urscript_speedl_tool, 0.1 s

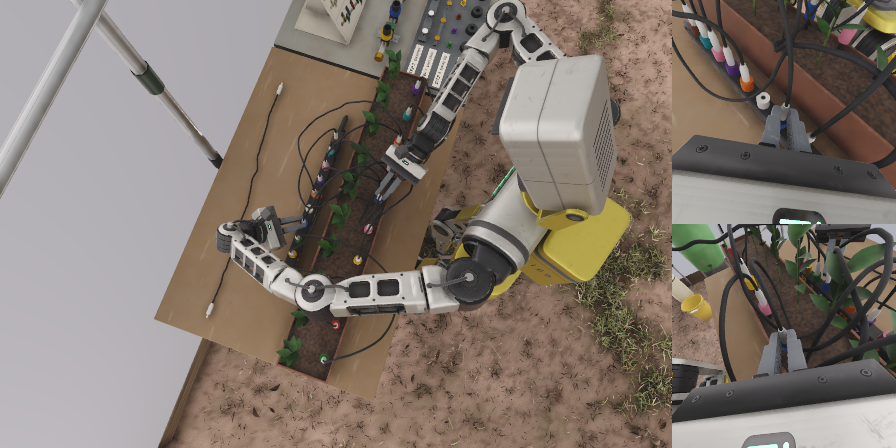R 124 991 286, -53 57 -63, -77 -3 63, 10. L -102 1053 219, 76 57 31, 35 4 -94, 11. Base. Camera 1135, 0 98 20, 100 0 0

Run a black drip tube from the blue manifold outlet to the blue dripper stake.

speedl(in_tool([-0.008, 0.000, 0.006, 0.00, 0.00, 0.00]), a=5) # right
rq_move(254) # right
speedl(in_tool([-0.006, -0.009, 0.004, 0.00, 0.00, 0.00]), a=5) # left
rq_move(255) # left
set_base([0.000, 0.000, 0.00])
